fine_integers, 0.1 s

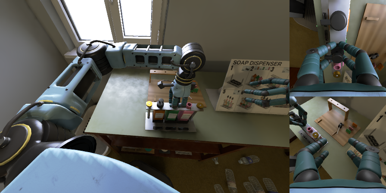R 540 -230 250, 30 70 -64, 91 -41 -2, 50, tips 19 -33 131, 19 33 131, -19 33 131, -19 -33 131. L 425 25 161, -2 -2 -100, 91 42 -3, 4, tips 19 9 130, 19 -11 130, -19 -13 130, -19 12 130. Base. Camera 122 32 534, 57 28 -77, 44 -90 0
54016,-23041,24960,-20901,-13481,-9587,5037,1852,-3337,13105,1857,3320,13100,-1857,3323,13098,-1857,-3279,13074,42527,2459,16143,-16820,-26459,439,431,1927,917,13016,1857,-1134,12992,-1857,-1290,13029,-1857,1154,13034,0,0,0

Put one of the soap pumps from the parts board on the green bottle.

54022,-23020,24965,-20903,-13483,-9584,5077,1856,-3298,13052,1857,3367,13056,-1857,3330,13091,-1857,-3286,13067,42422,2392,16091,-19294,-24745,5,0,1827,-83,12616,1957,666,12092,-1757,710,12129,-1757,-646,12134,-3,-4,2
